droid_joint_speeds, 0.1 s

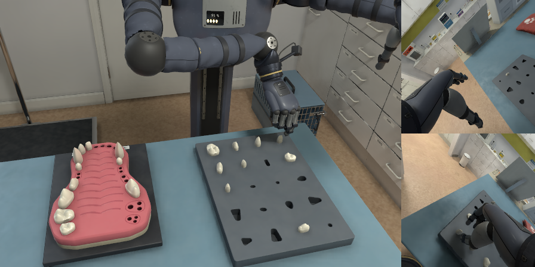R joints 83 0 -101 114 42 -85 95, 374 137 78, 0 0 -100, 91 41 0, 12, tips 15 28 125, 15 66 125, 7 43 74, -10 40 66, -21 39 60. L joints 83 55 -50 108 68 -98 43, 546 274 324, 0 0 -100, -100 0 0, 96, tips 15 12 123, 21 -106 124, 4 -106 125, -13 -107 122, -28 -104 102. Torso joints 738. Base. Camera 1133 -159 682, -77 8 -63, 8 100 2

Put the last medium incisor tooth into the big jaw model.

[-0.05, 0.00, -0.05, -0.03, -0.06, 0.03, 0.01, 0.87, 0.000, 0.000, 0.000, 0.000, 0.000, 0.000, 0.000, 0.000, 0.000, 0.000, 0.000, 0.000, 0.000, 0.000, 0.000, 0.00, 0.00, 0.00, -0.01, 0.00, 0.00, 0.00, 0.00, 0.000, 0.000, 0.000, 0.000, 0.000, 0.000, 0.000, 0.000, 0.000, 0.000, 0.000, 0.000, 0.000, 0.000, 0.000, -0.001, 0.000, 0.000, 0.00]
